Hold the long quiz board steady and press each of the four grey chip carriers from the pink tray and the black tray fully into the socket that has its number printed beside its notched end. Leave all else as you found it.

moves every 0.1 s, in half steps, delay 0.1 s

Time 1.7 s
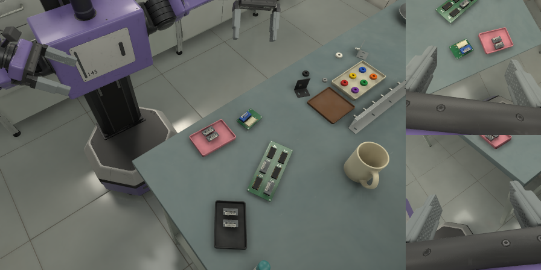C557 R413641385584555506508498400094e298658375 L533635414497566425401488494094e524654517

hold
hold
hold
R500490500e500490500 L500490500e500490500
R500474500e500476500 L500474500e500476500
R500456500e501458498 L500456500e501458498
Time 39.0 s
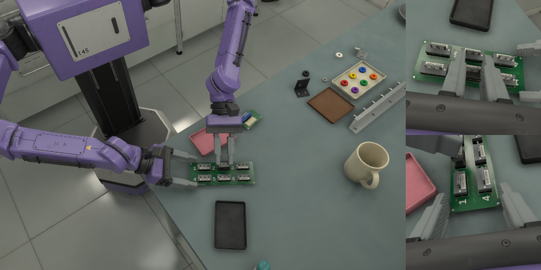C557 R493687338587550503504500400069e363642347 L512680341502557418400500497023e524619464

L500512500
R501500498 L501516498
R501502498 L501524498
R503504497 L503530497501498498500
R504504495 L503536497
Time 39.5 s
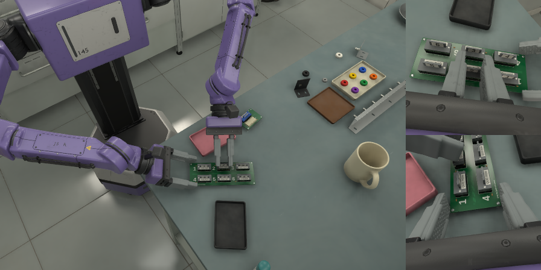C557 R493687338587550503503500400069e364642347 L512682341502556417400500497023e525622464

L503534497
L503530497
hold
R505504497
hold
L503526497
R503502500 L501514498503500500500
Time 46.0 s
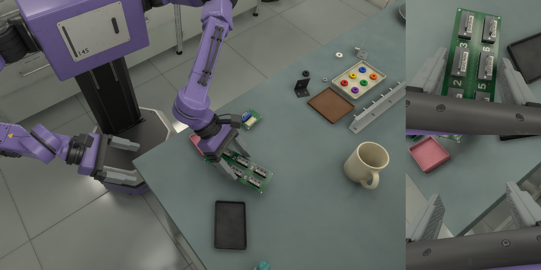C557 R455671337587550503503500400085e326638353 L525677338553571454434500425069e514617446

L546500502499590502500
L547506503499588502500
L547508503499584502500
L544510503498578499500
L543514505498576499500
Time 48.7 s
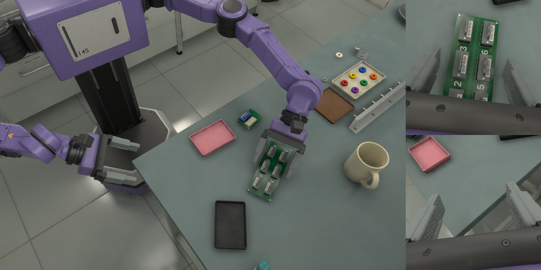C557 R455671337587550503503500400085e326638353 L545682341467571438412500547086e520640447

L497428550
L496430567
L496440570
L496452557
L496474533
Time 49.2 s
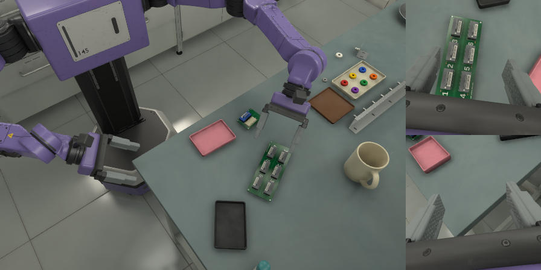C557 R455671337587550503503500400085e326638353 L544667353468571437411501546086e527633464

L497488513
hold
L500500500
hold
hold
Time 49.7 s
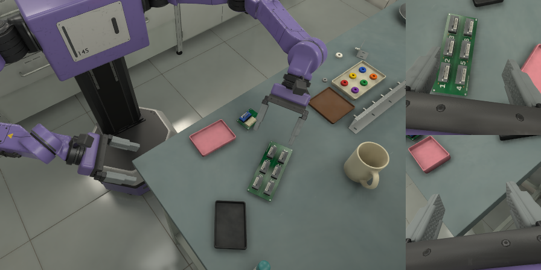C557 R455671337587550503503500400085e326638353 L544666355467571437412500547086e528633465

hold
hold
hold
hold
hold
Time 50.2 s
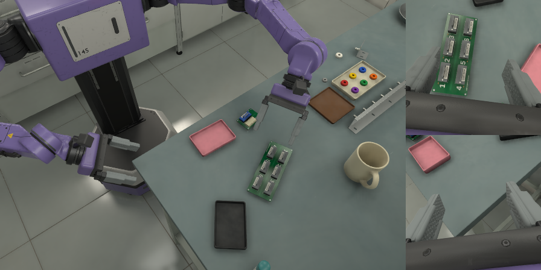C557 R455671337587550503503500400085e326638353 L544666355467571437412500547086e528633465

done
